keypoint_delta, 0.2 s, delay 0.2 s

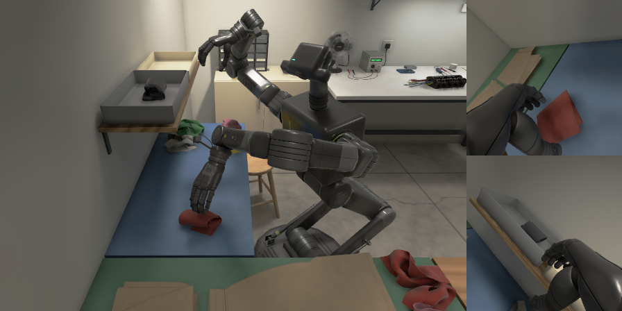R -80 317 1116, -36 92 -16, -85 -39 -36, 62, tips 15 8 124, 21 85 125, 4 85 125, -12 86 121, -27 88 110. L -98 654 724, -3 100 -5, 51 5 86, 77, tips 15 -1 124, 21 -93 125, 4 -93 126, -13 -94 122, -28 -94 107. Base. Camera 1538, 0 55 84, 100 0 0

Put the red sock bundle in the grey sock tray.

R500500500504502501496498498i500501499m500500500r500500500l500500499 L496505495506498507500500497t500503500i500497500m500497500r500497500l500498500 B500500500
